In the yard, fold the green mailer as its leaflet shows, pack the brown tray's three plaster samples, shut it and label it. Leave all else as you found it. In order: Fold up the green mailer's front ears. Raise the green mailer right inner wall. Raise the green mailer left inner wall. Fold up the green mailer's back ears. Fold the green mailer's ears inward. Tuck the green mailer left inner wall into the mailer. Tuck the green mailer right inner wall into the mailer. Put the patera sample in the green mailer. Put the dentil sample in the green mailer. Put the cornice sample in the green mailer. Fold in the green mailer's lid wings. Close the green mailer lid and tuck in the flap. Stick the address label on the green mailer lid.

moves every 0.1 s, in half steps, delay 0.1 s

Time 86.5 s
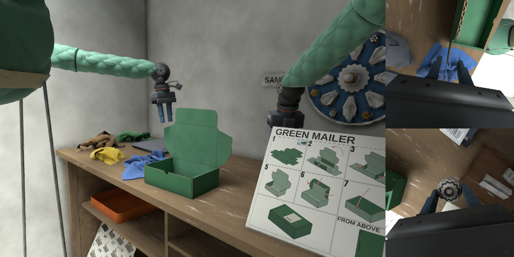C509 R574547480501597526600500498056e588435355 L471536539513598489436500423036e343463511

R400448500500518500500e501488510
R397456497500518500500
R395462495500518500500
R393470495499518501500
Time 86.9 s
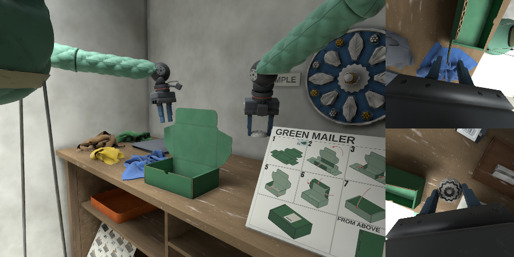C509 R553537480504597526599499485056e588434357 L471536539513598489436500423036e343463511

R393476498500518500500
R391488502500518500500
R390500506500518500500e493512573
R394510516500518500500e488516589
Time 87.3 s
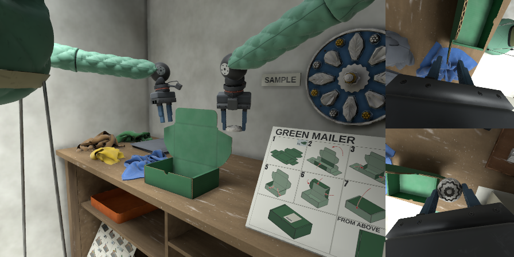C509 R531535481508597525596500472056e588436367 L471536539513598489436500423036e343463511

R395520526500518500500e484520602
R402536534499516501500e477532608
R409544541501516501500e468534614
R416552548501518501500e463540614
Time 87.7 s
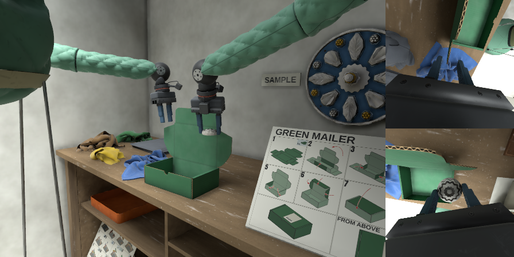C509 R511541488510597523592500460056e583441389 L471536539513598489436500423036e343463511

R421554551500518500500
R425560555500518500500
R430562557501518499500
R437562558501518499500
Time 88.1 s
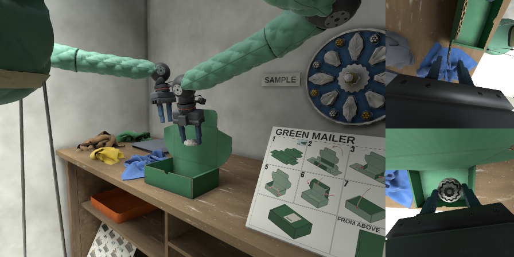C509 R494555501514597521584500446056e574451410 L471536539513598489436500423036e343463511

R438564560501518501500e439552589
R441566560501516501500e436546587
R447562557501516499500e436546578
R467538535
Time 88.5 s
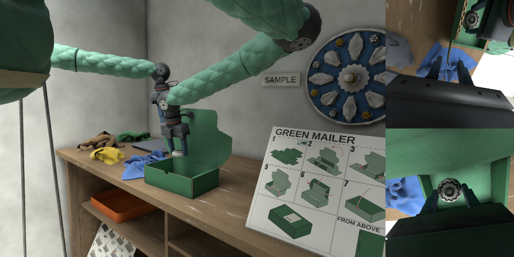C509 R484567513516597520578500437056e561462427 L471536539513598489436500423036e343463511

R487512512
R499500499501500501500
hold
hold
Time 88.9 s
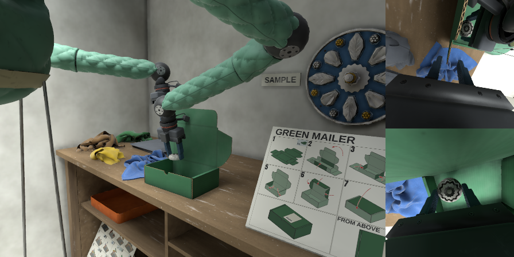C509 R482569514516597520577500436056e560463429 L471535539513598489436500423036e343463511

R497508500
R496520501
R497544506
R498566510
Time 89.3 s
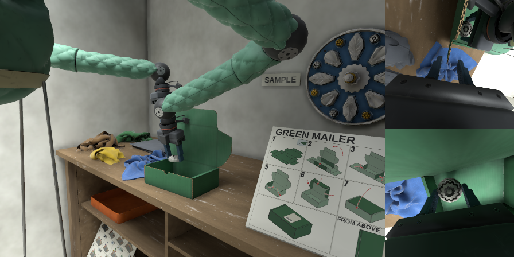C509 R482574515516597520577500436056e558466429 L471536539513598489436500423036e343463511

R501580513e470540518
R503578511e470538518
R500556508e477528514
R499532501500500500510
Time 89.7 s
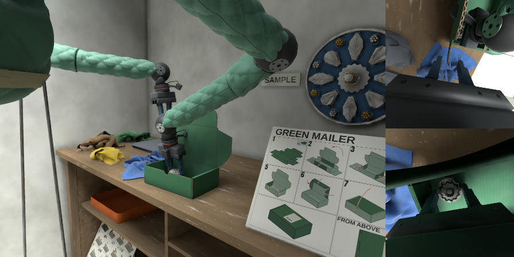C509 R483589518516597520577500436056e553473432 L471536539513598489436500423036e343463511

R499512501500500500509
hold
hold
hold
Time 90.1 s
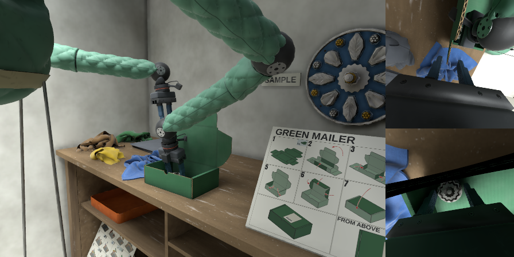C509 R483591518516597520577500436065e552474432 L471536539513598489436500423036e343463511

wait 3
R493462490
R486426483
R482408481e523458495
R485414476500500500489e521458493
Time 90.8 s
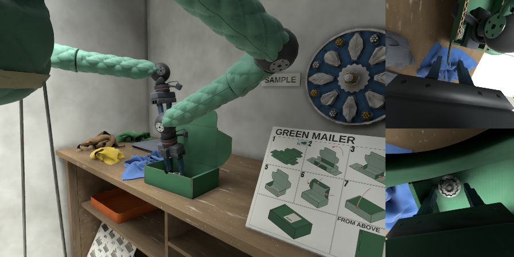C509 R481581516516597520577500436065e556469430 L471536539513598489436500423036e343463511

R502410462e534454475
R525412445e548452454
R546418436e556450437
R559428435e558450427
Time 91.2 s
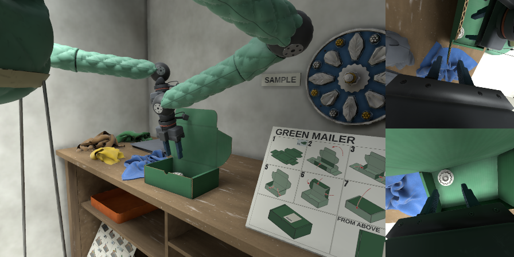C509 R484563508516597520577500436054e566458421 L471536539513598489436500423036e343463511

R570438438499496499500e558450419
R580446439497490500500e552452413
R586456445494478500500
R594462448494470500500
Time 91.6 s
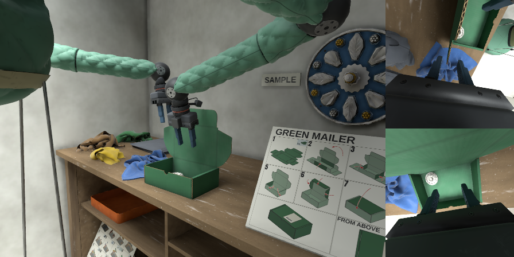C509 R499550495515597520580500441054e578448402 L471536539513598489436500423036e343463511

R594472451493466498500
R598478452493466498500e533462404
R600482457492466500500e526466411
R604488458492466500500e521470413
